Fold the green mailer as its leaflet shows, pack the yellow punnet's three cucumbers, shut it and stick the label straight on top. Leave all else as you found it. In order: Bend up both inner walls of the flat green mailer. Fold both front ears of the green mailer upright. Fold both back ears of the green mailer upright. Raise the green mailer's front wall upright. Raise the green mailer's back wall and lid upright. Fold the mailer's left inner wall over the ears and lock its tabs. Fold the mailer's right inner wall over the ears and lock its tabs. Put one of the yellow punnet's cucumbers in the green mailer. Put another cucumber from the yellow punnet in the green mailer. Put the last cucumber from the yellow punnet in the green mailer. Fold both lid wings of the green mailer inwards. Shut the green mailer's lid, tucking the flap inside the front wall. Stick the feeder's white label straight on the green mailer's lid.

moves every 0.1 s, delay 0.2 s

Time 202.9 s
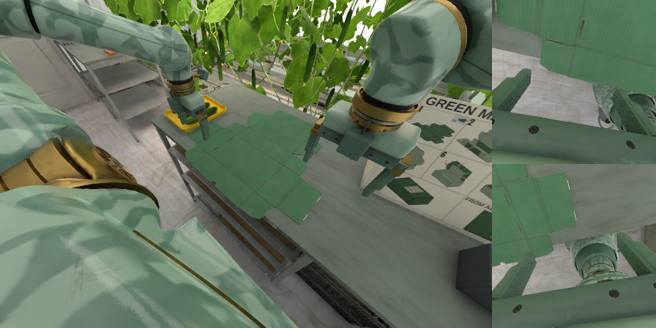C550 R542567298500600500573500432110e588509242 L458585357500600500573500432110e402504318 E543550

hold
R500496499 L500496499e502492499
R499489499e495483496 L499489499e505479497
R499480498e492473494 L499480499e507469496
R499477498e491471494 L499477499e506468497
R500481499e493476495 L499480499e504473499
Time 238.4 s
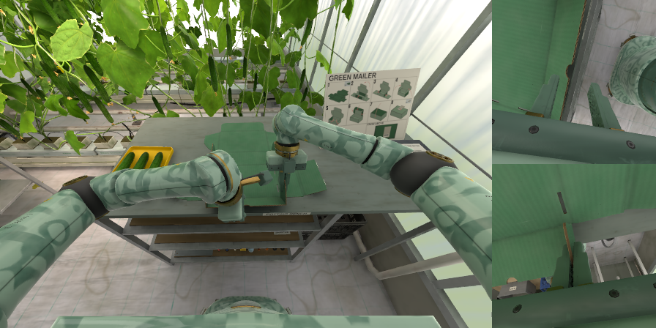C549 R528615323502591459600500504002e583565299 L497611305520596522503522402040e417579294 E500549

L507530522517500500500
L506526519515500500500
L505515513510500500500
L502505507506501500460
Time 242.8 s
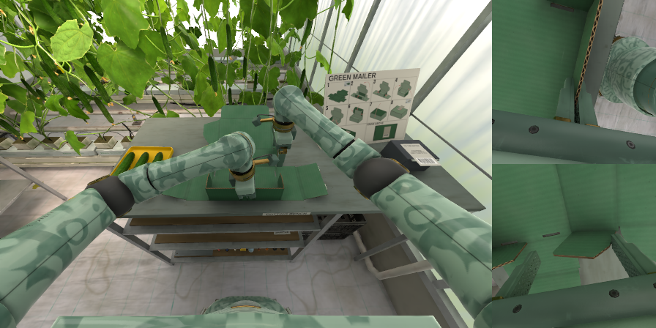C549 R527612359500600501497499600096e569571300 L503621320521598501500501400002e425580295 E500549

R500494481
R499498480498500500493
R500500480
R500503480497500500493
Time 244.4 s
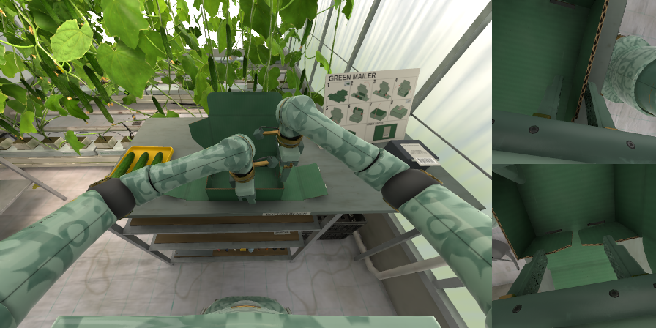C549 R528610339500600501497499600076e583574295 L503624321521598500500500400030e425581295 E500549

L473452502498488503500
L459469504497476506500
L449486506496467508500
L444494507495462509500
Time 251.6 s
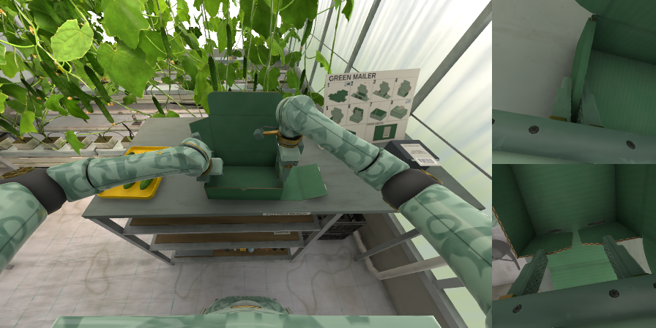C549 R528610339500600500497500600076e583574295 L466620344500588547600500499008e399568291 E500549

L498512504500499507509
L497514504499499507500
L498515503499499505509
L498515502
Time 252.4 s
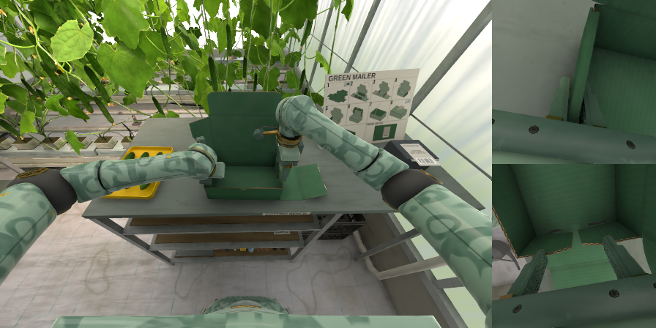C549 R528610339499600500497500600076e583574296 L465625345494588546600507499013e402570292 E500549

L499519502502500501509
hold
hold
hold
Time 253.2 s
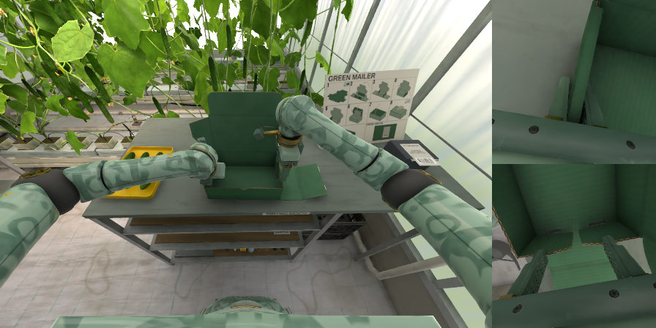C549 R528610339499600500497500600075e583574296 L465627345494590544600507500014e403571293 E500549

hold
hold
hold
hold
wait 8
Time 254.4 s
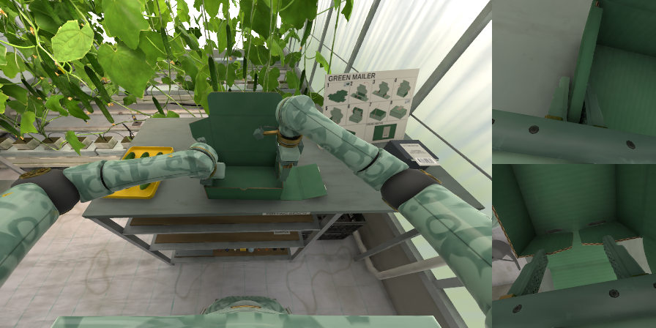C549 R528610339499600500497500600075e583574296 L465627345494590544600507499014e403570293 E500549

hold
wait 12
R500497501 L499513503
R504488501500501499460 L499509503
R521486500501503500460e518491497
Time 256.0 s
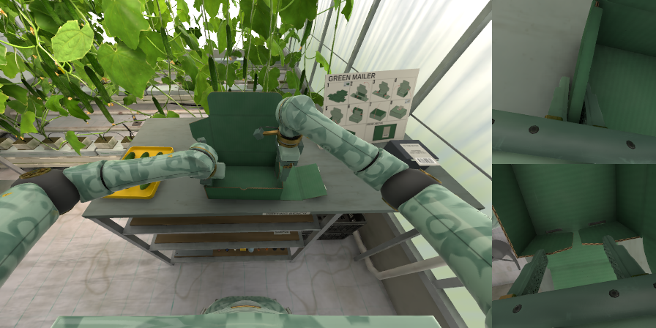C549 R528610339499600500497500600075e583574296 L465627345494590544600508499014e403570293 E500549

R538491498500507500460e530495489 L499509503
R539499499500520500460
R529503501500533500500
R523504502500541500500
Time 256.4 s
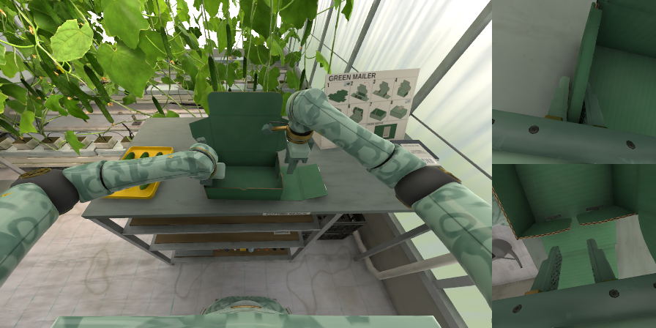C549 R536605338500600500502500600035e590571294 L465626345493589545600508499014e402570292 E500549

R522504502500542500500
R523504502500542500500e516494492
R522504502500541500500e515496491
R522504502500541500500e515495491
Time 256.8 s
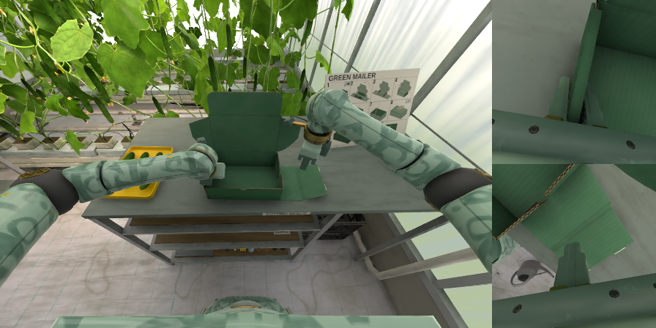C549 R547606338500600501552499585000e599567290 L465626344493589545600508499014e402570292 E500549

R522504501500541500500
R523504501500542500500
R523505502500539500500
R529515501500528500500
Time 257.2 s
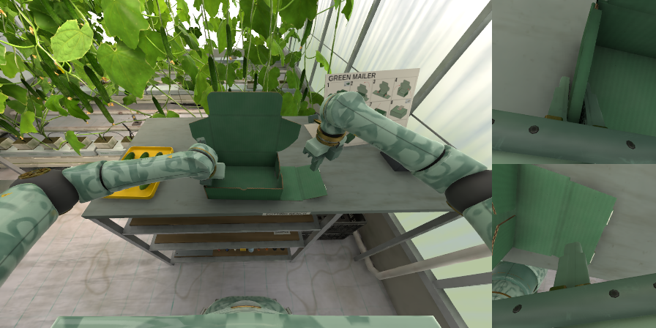C549 R556607338500600500591500541000e606565287 L465626344493589545600508499014e402570292 E500549

R534525501500515500500
R527528500500506500500
R516527500
R505524501
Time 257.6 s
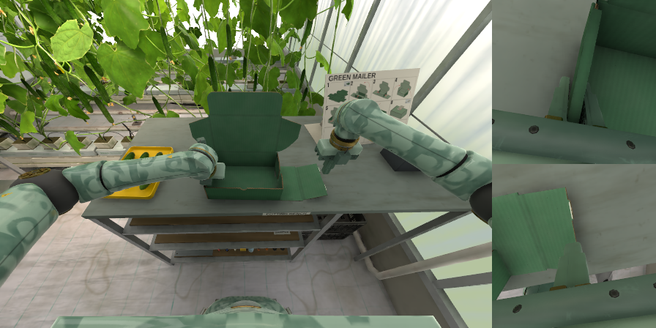C549 R568613338500600500600500500000e612565281 L465626344493589545600508499014e402570292 E500549

R500522501
R498513501
R499505501
R500501501
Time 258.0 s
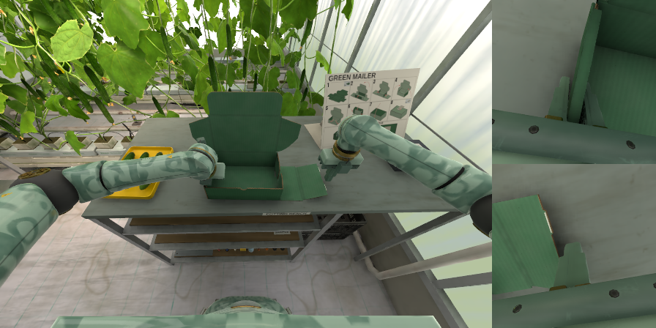C549 R572623338500600500600500499000e612569278 L465626344493589545600508499014e402570292 E500549

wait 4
R500501502
hold
hold
hold
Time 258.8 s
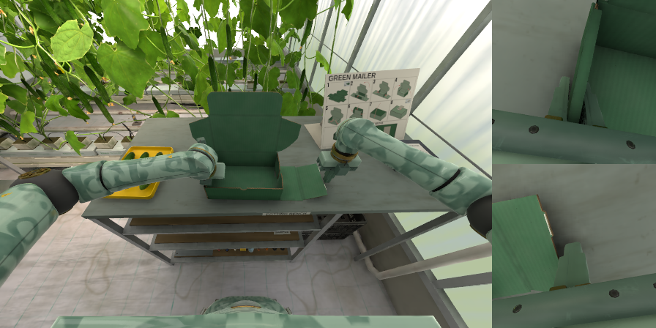C549 R572624339500600500600500499000e612570278 L465626345493589545600508499014e402570292 E500549

R494501501
R488499501500501500500
R484490501e493500507
R482479502
R477475502
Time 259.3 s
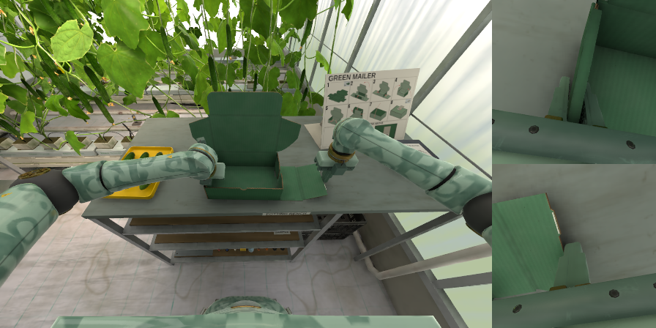C549 R569624339501600500600500498000e611570279 L465626345493589545600508499014e402570292 E500549

R472477502500500501540
R469486502500500501540
R470497502499500501535
R486512502
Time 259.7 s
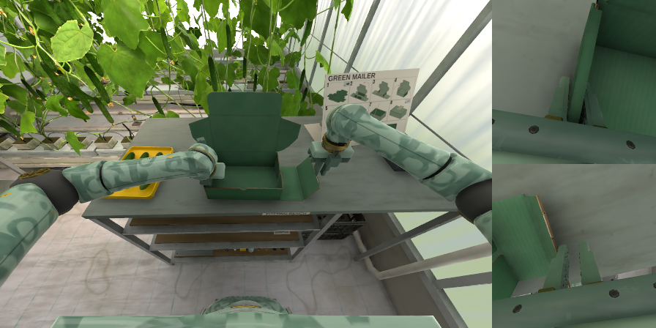C549 R560614339500600501600500498030e608567284 L465626345493589545600508499014e402570292 E500549

R501520501
R504507500
R495485501
R484475502
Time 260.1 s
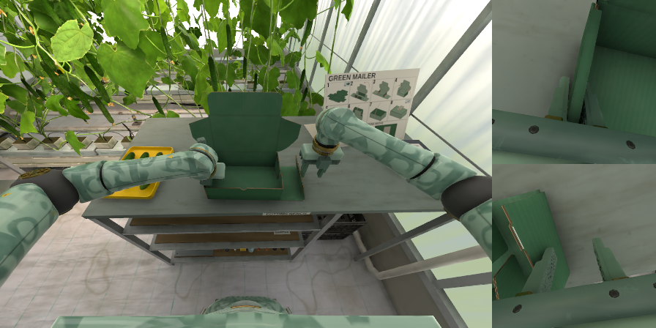C549 R556618339500600500600500498050e604568286 L465626345493589545600508499014e402570292 E500549

R477476502
R472481502
R468485502
R467491502e478497515
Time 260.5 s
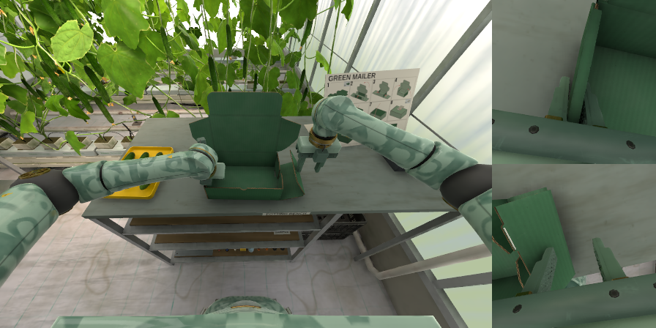C549 R549609339500600500600500498050e603564289 L465626345493589545600508499014e402570292 E500549

R466495502
R466501502
R468504502
R476505502
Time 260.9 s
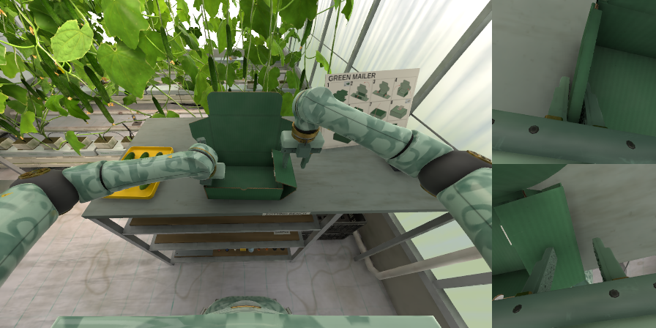C549 R536605339500600500600500498050e594562296 L465626345493589545600508499014e402570292 E500549

R487504502
R495503501
R499502501
hold
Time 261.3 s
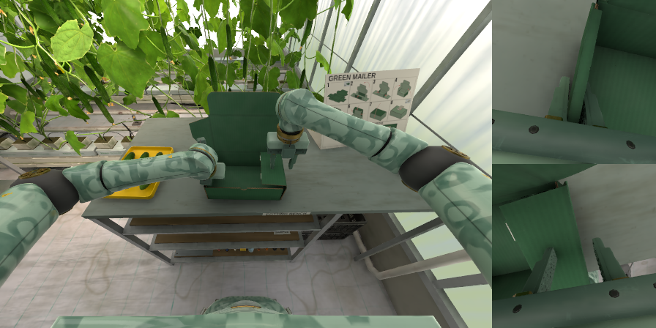C549 R527607340500600500600500498050e587562299 L465626345493589545600508499014e402570292 E500549

R500501501500500500500
R499502501
R493507500
R487514500501499500521
R489519501503499500500
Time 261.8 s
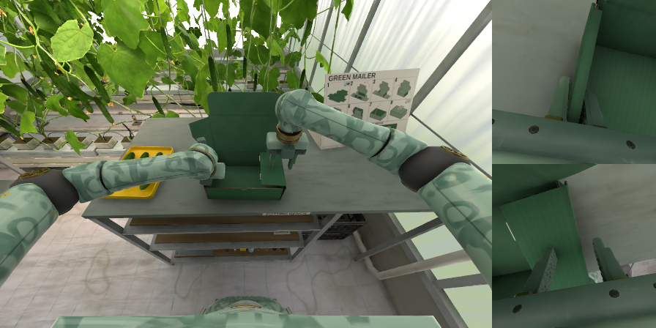C549 R527607340500600500600500498050e586562299 L465626345493589545600508499014e402570292 E500549

R496520502507500500500
R502518505513500500488e507521489
R505515507517500500477e512522485
R506512507520500500500e514520484
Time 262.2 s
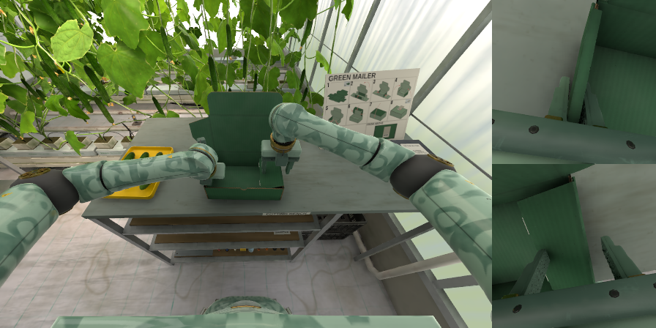C549 R524614340500600507600500498071e585567298 L465626345493589545600508499014e402570292 E500549

R509510508520500499485e515517484
R508507507519500499500
R507504507517500499487
R506503505511500499500
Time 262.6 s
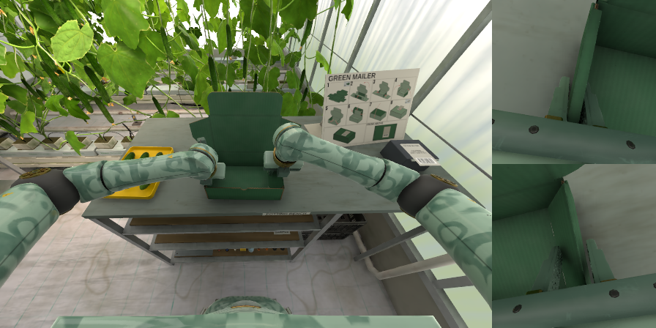C549 R526618342500594534600501498034e590575292 L465626345493589545600508499014e402570293 E500549

R506502505505500499490
R505502504502501499478
R504501503 L498510502
hold
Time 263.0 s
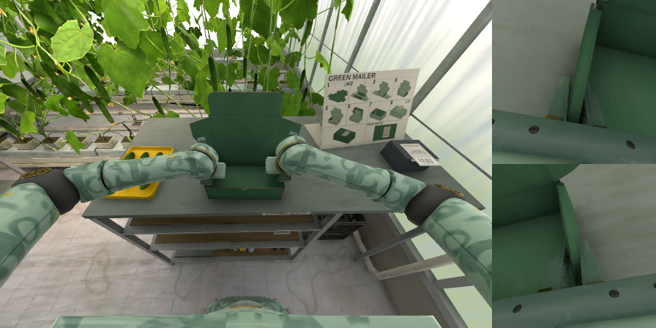C549 R527619343500589546600501499012e593578288 L465626345493589545600508500014e403570293 E500549

R502501503
hold
hold
hold
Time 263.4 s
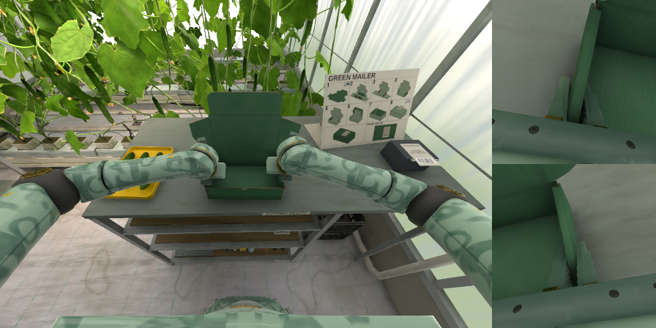C549 R528619343500589547600501499009e593578288 L465626345493589545600508500014e403571293 E500549

R502505503501500497509
R502508504501500495500
R503512505500500493500
R503516506500501493509
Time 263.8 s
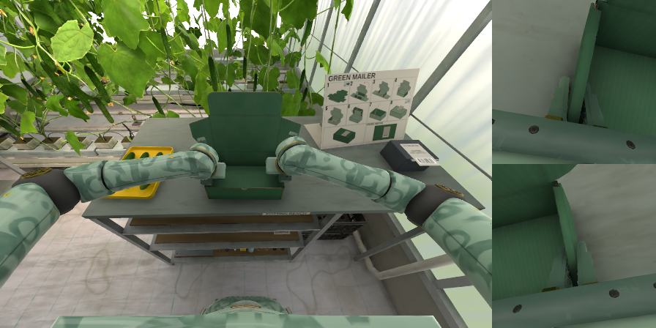C549 R528619344501588547600499499010e593578288 L465626345493589545600508500014e403571293 E500549

R502518505499501494500
R502517503499501496509
R501518502
R501516502499501498509
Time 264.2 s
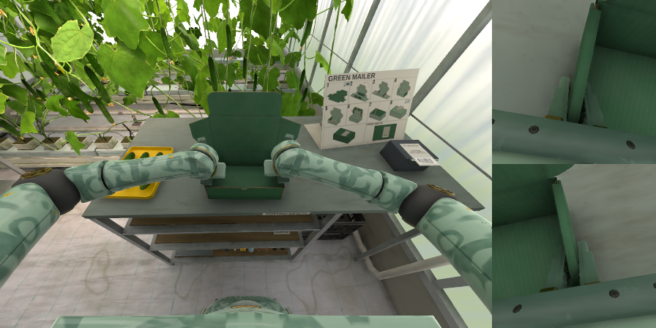C549 R528623345506588547600493499013e591579289 L465626345493589545600508500014e403571293 E500549

R501517502
R501519502
R501518503501500499509
hold
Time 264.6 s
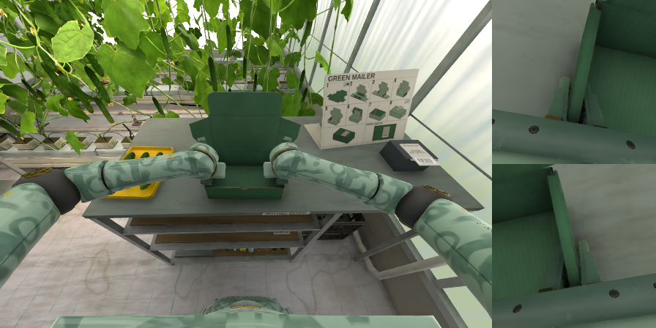C549 R528625345508589545600492498015e590580289 L465626345493589545600508500014e403571293 E500549

hold
hold
hold
hold
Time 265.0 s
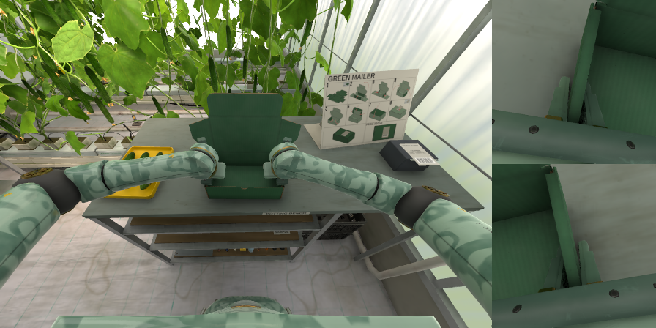C549 R528626345508589545600492498015e589581289 L465626345493589545600508500014e403571293 E500549

hold
hold
hold
hold
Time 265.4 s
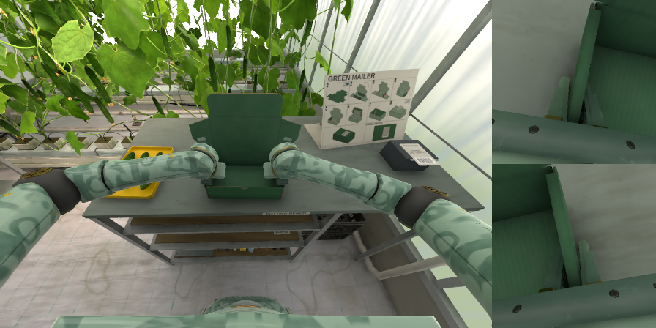C549 R528626345508589545600492498015e589581289 L465626345493589545600508500014e403571293 E500549

hold
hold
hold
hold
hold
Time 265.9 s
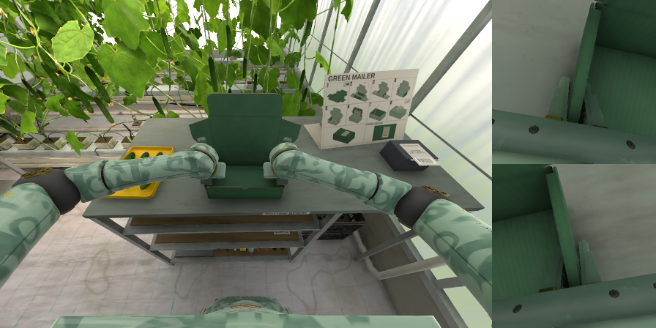C549 R528626345508589545600492498015e589581289 L465626345493589545600508500014e403571293 E500549

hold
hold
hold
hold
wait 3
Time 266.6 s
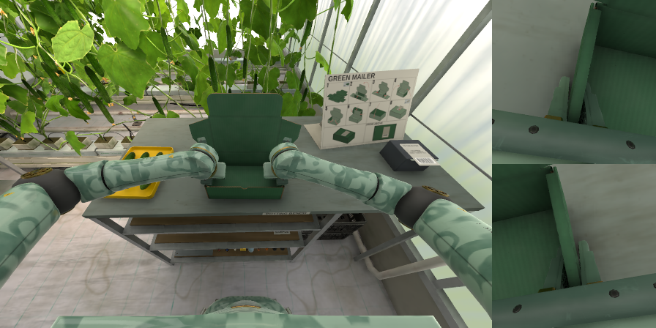C549 R528626345508589545600492498015e590581289 L465626345493589545600508500014e403571293 E500549

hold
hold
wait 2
R501506504 L498506502
R501499504503500499525 L498502502502501501526
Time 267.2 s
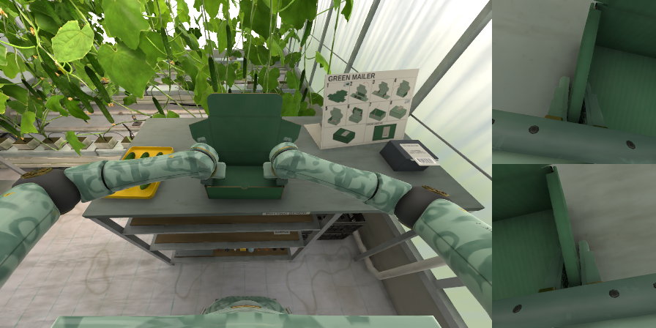C549 R528626345507589544600492499015e589581289 L465626345493589545600508500014e403571293 E500549

R500498504
L499502502
hold
R499497499 L499499500501500500500
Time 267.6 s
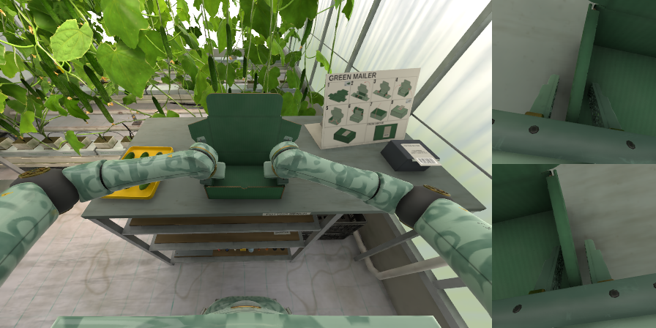C549 R528625344508589545600492498040e590580288 L465626344493589546600509499040e402570292 E500549

R499479494497500502500 L499481494497500498500
R500458489493500505500 L498460488493500495520
R500447485491499506500 L497449485491500494500
R501449486492497506500 L492453486490500495500
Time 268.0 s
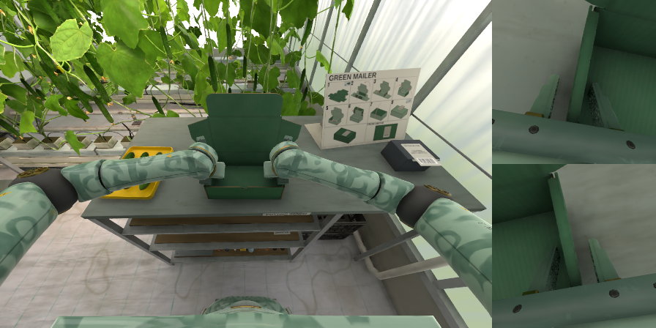C549 R528622343507589545600493498040e590579288 L465623343493589545600508499040e402569292 E500549

R503460492497487506500 L475470491491500497500
R506472497503477506500 L456488497493501499500
R507478499506472506500 L446498499494501500500
R508478500506471507500 L444499500494501501500
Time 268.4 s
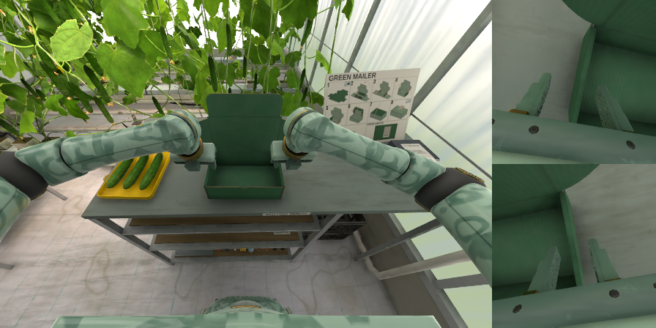C549 R529602339496593537600502507040e596569291 L460605339500594534600500498060e394558291 E500549

R508479500506471507500 L445500500495501501500
R508480500507471507500 L445500500495500501500
R507479501507471506500 L445500500495500501500
R507479501507471506500 L446500500495501500500
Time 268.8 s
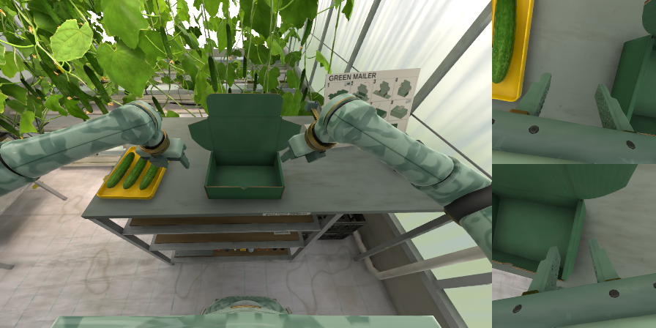C549 R532593338472588538588509546040e607570283 L438604339501596527600500496060e380555280 E500549

R508480501507471506500e508502490 L445501500495501500500
R509481501507471506500e504503494 L449500500495500501500
R513485506506471507500e500503499 L467500499497500501500
R519489514506470507500
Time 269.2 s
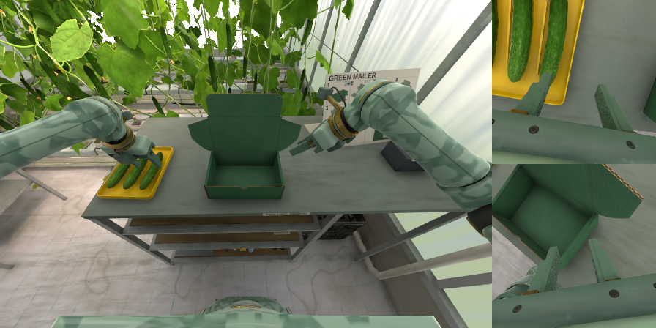C549 R535584339449580530561509578040e612570277 L415604339502598520600499495060e372553269 E500549

R526495521507470507500
R529499527507472506500
R520504535505480504500 L500500500
R508507538503488502500
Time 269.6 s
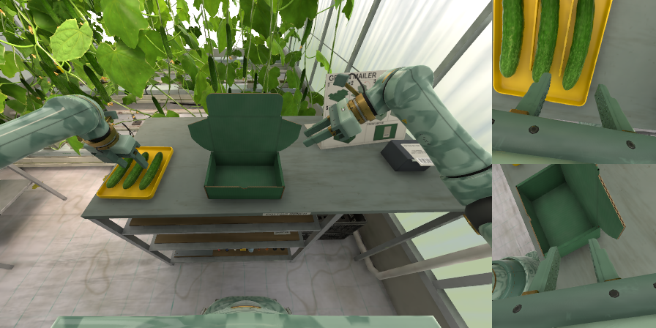C549 R543578344432572512523505597040e611570279 L407604338501598517600500495060e370552266 E500549

R500506526502494501500
hold
R500501500
L501499499
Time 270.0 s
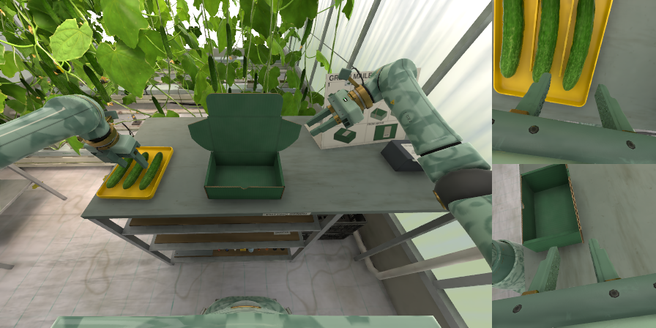C549 R548580357426567500501500600040e601566289 L407604338501598517600500495060e370552266 E500549

R500501500500501499500
hold
L501510507500500500497
L503527519
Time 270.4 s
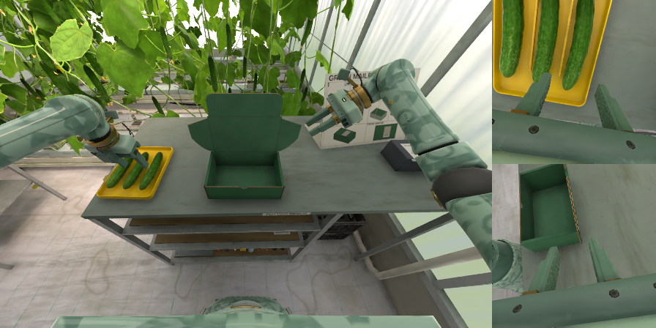C549 R548580358427568501501500600040e601566289 L407604338501598517600500495060e370552266 E500549

L503540527500500500497
L502542527
L501536521501500501497
L501527513
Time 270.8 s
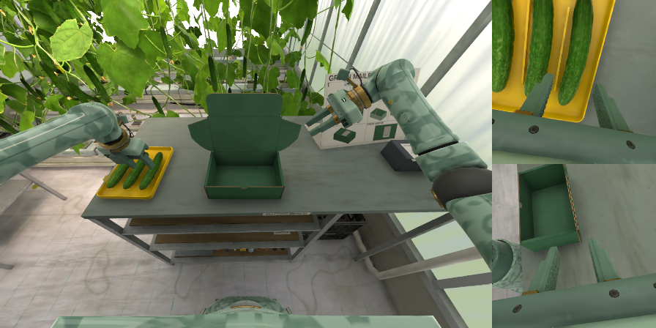C549 R548580358427568501502500600040e601566289 L408613345501599517600499495054e374556272 E500549

R500499499 L501516506501500500497
L499509501
L498509501500500501497
hold
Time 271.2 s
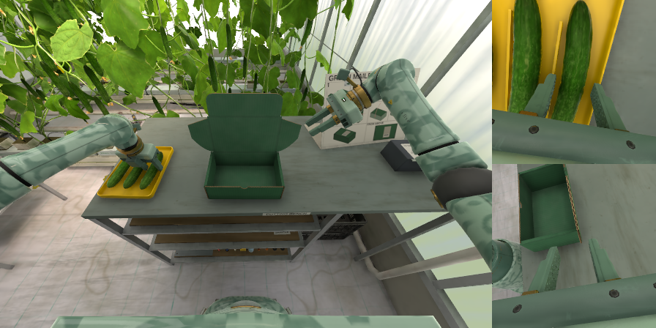C549 R548580358427568502502500600040e601566290 L408624352502598518600499495048e379562277 E500549

L497508500500500502497
hold
L497508500500499502497
hold
